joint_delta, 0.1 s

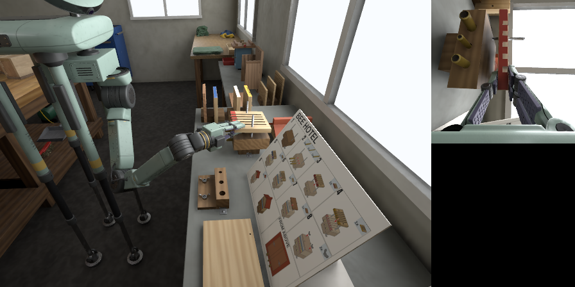R joints 92 37 -52 115 -82 65 -129, 714 -198 140, 82 56 -7, 6 4 100, 17. Torso joints 592. Base. Camera 598 -927 568, 3 83 -56, 100 -5 -2

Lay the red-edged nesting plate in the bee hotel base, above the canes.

R505486493497495505489483 B500500500
